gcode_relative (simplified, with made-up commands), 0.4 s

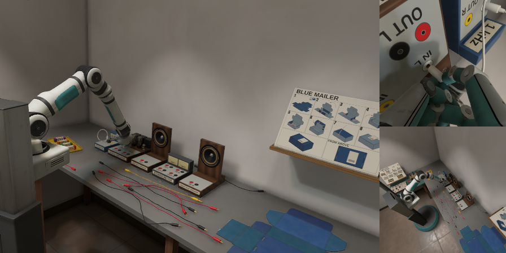R 790 -6 81, 70 35 -63, 71 -23 66, 21, tips 0 23 111, 9 -1 142, -16 -17 83, -5 8 142, -14 -5 145. Base. Camera -771 -934 787, 91 29 -30, 33 -94 9

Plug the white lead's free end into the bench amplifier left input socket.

G91 G1 X-3.3 Y-1.3 Z-13.4 A0.0 B0.0 C0.0 S19.6
M100 (index) -0.9 -0.9 -0.5
M100 (little) -2.6 -0.2 1.1
